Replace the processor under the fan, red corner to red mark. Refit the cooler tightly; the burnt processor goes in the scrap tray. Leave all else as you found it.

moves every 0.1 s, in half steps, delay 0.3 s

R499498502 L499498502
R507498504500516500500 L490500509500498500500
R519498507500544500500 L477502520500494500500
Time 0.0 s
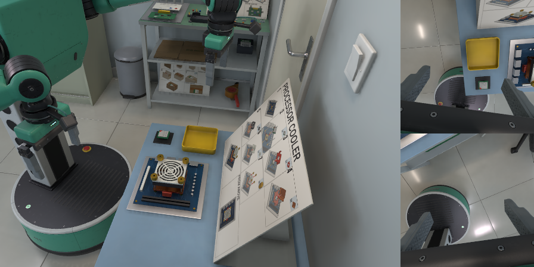C541 R421632373500600500463500407110e341590330 L517611445500600501463501407110e489569533

R534498510500574500500 L457506536498486501500
R546498513500600500500 L433510554498480501500
R550496514498614501500e559488501 L418514567500476500500e502498575
R553496515498620499500e559486503 L412514568500474500500e499496571
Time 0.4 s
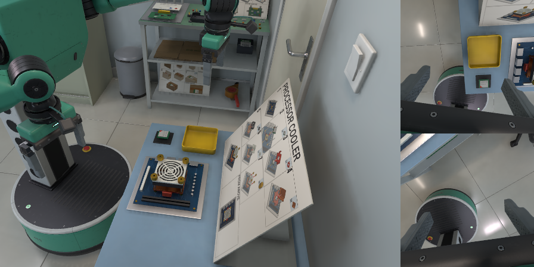C541 R423632374500600501445500417110e343589330 L514612447500600501466501406110e490569535

R554496513499620498500e558488505 L426510558501478502500e497498559
R554498513499618498500e559490507 L448508541501484502500
R554498513499618498500 L471506523
R552500514499618498500 L486502510501496502500
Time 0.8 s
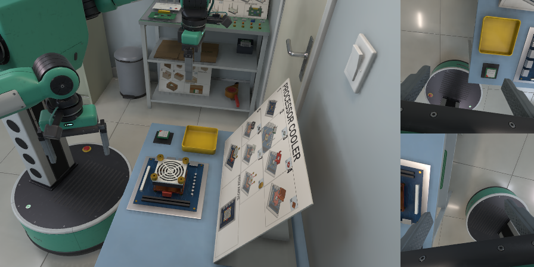C541 R434631376500600500401500483110e354587330 L498615459501600500482500402110e490568550

R552498514499620498500
R552498514500620500500e554486513
R554498513500620500500
R552496514499618498500
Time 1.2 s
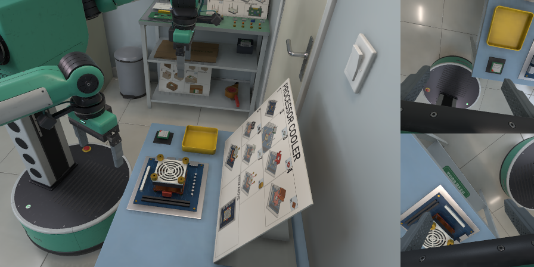C541 R446632379500600500422500563110e366586332 L493616463500600500488500401110e490568556

R552498514498620499500
R552498514499620498500
R552498514499618498500e550488520
R554496513499618498500e551486522
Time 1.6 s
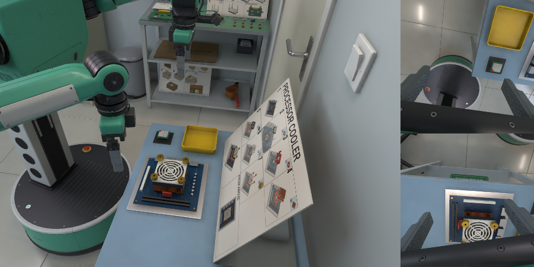C541 R457632381500600500498500600110e376583334 L493616463500600501488500401110e490568556

R554496513499618498500e551488524
R552498514499620498500e549492525
R552498514498620499500e550492527
R552498512499620498500e550492529
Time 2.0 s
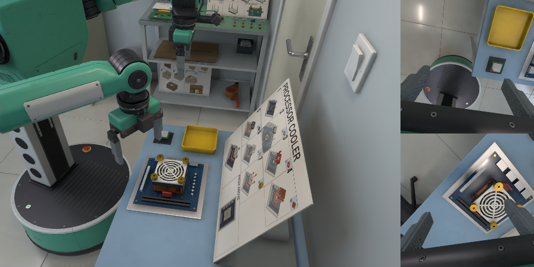C541 R469631383500600500574500567110e387581339 L493616463500600501488501401110e490568556

R547498511499606498500e544492527
R536498510499586498500
R523496508499554498500
R507498504499524498500
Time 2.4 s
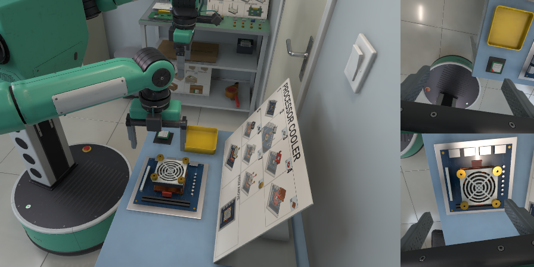C541 R480632386500600500599500488110e396579344 L493616463500600500488500401110e490568556

R500498500 L498498501
R498498499500500500500
R498498501
hold
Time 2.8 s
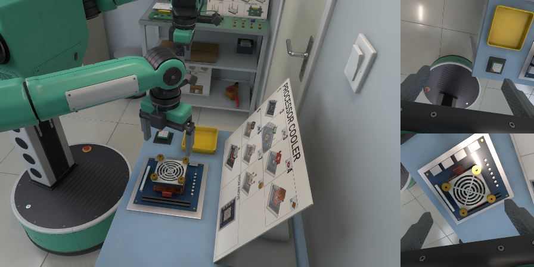C541 R484632387500600500590500456110e401578347 L493616463500600500488500401110e490568556

hold
hold
R497496503 L497496503
hold
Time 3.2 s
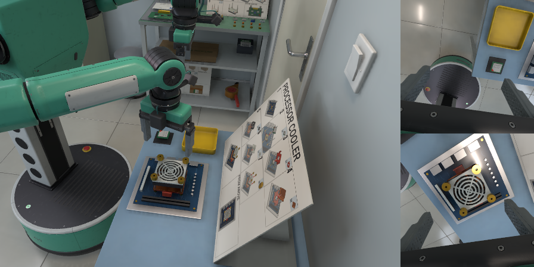C541 R484632387500600500590500456110e401578347 L493616463500600500488500401110e490568556

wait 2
R493508496500502500460
R484520490500504500460
R475540478500508500460
R466556471500512500460
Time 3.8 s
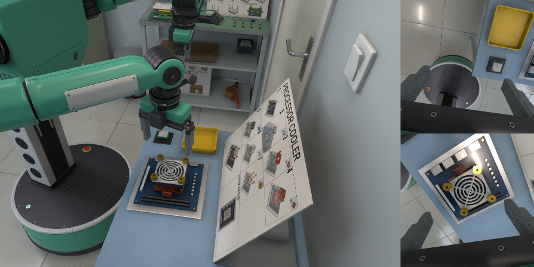C541 R484631387500600500590500456110e401578347 L493616463500600500488500401110e490568556

R465562469500514500461
R469558474500512500500
R480548483
R489538493
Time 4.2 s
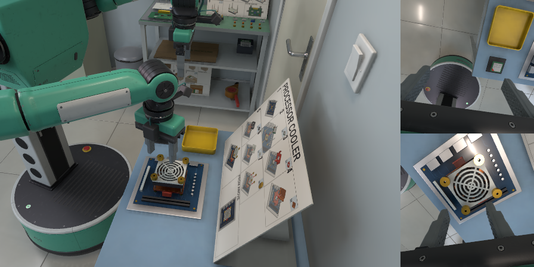C541 R479639383500600500587500451045e396582343 L493616464500600500488500401110e490568556

R496528499
R499522502
R499514502
hold
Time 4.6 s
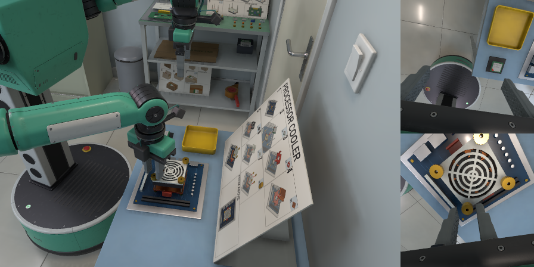C541 R475650379500600500585500447027e392587340 L493616463500600500488500401110e490568556

hold
hold
R500496500500454500481
R500496500500408500500e502498501
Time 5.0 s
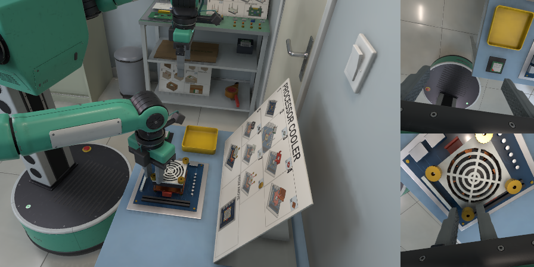C541 R475654379500600500585500447027e392588340 L493616463500600500488500401110e490568556

R498498501500386500500
R499498502500384500500
R499498502500384500500
R499498502500384500500
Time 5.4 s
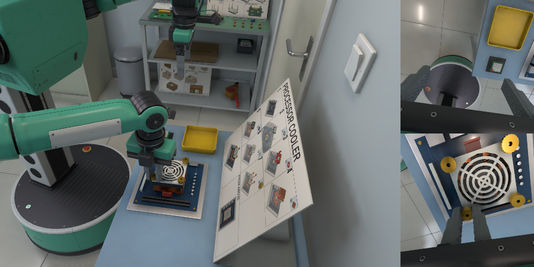C541 R475653379500600500599500485016e392588340 L493616463500600500488500401110e490568556

R499498502498384501500e505500503
R499498502498384501500
R499498502498386501500
R499498502500384500500
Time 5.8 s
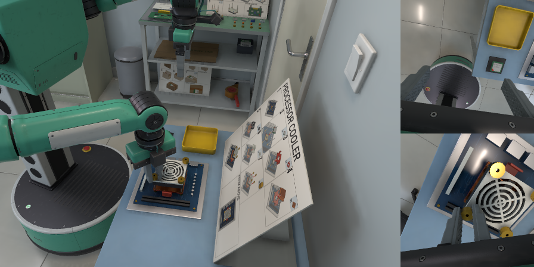C541 R475653379500600500577500564016e392589340 L493616463500600501488500401110e490568556

R499498502498384501500e505500503
R499498502498382501500
R499498502499384502500
R499498502499384502500
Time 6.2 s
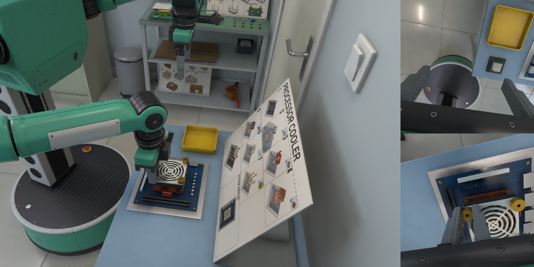C541 R475653379501600500505500600016e391590340 L493616463500600501488500401110e490568556

R499498502500384500500
R499498502500384500500e502500501
R499498502500384500500
R499498504500384500500
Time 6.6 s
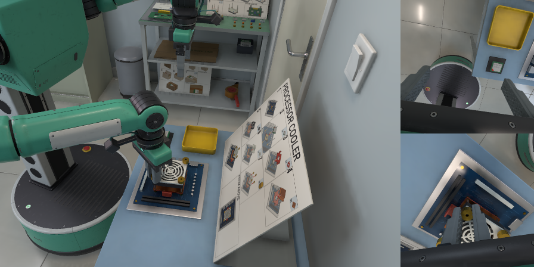C541 R475653379500600500429500570016e392590340 L493616463500600500488500401110e490568556

R499498504499384502500
R499498502499386502500
R499498502498386501500e505498503
R499498502500384500500
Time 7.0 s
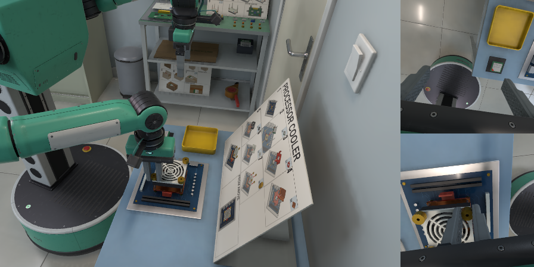C541 R475653378501600500400501495016e391590340 L493616463500600501488500401110e490568556

R499498502499384502500
R497498503499384502500
R499498502499386502500
R499498502498392501500e502498501
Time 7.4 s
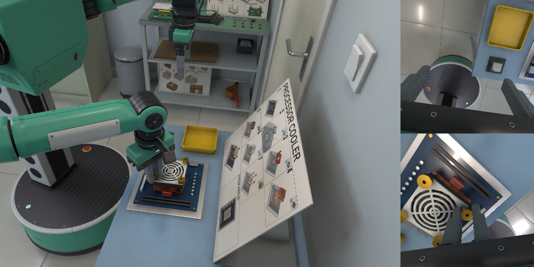C541 R475653379501600500437501422016e391590340 L493616463500600500488500401110e490568556

R499498502498430501500
R499498502500472500500
hold
hold
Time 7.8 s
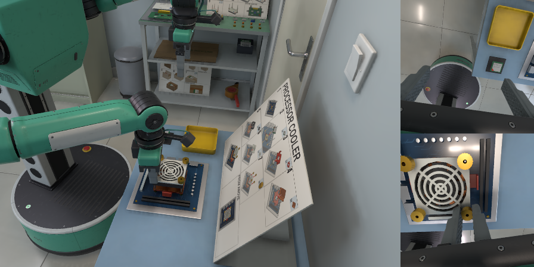C541 R475653379501600500509500400016e391591340 L493616463500600501488500401110e490568556

R499498502500548500511
R499498502500596500500
R499498502500618500500
R498498501499618498500e502498501
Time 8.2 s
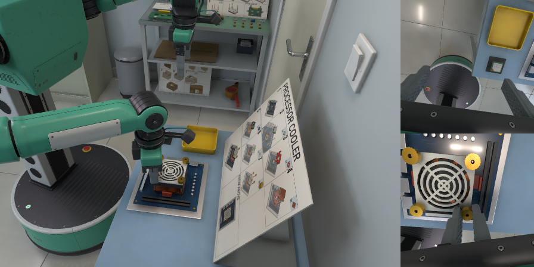C541 R475653379500600500512500401016e391590340 L493616463500600501488500401110e490568556

R498498501499618498500
R498496501501620498500
R499498502501620498500
R498498501502620499500e505496503
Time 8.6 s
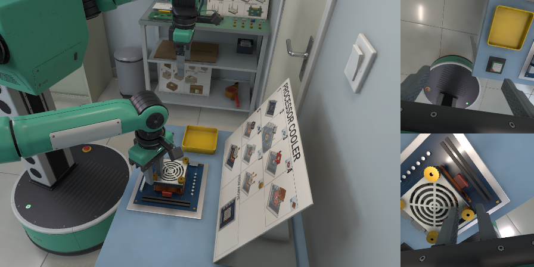C541 R475653379500600500435500424027e392591340 L493616463500600500488500401110e490568556

R498498501502620499500
R499496502499620498500
R499498502499620498500
R499498502502618499500e505498503
